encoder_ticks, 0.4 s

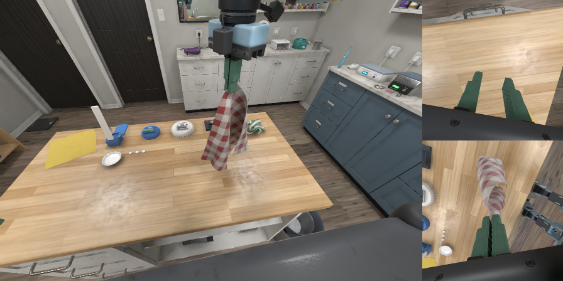R joints 148 24 -108 85 -54 93 117, 476 -119 1236, 0 0 -100, -87 -49 0, 2. L joints -5 147 -30 118 -35 18 149, 364 515 990, 17 6 -98, 34 93 12, 31. Torso joints 472. Base. Head -10 45. Camera 149 -14 1394, 70 -12 -71, -17 -98 0
3731,2320,816,3017,1433,3108,3376,2,1995,3717,1709,3388,1654,2257,3744,31,472,0,0,2048,1934,2560

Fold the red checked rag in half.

3731,2320,816,3017,1433,3108,3376,1,1995,3717,1709,3388,1654,2257,3744,31,472,0,0,2048,1934,2560
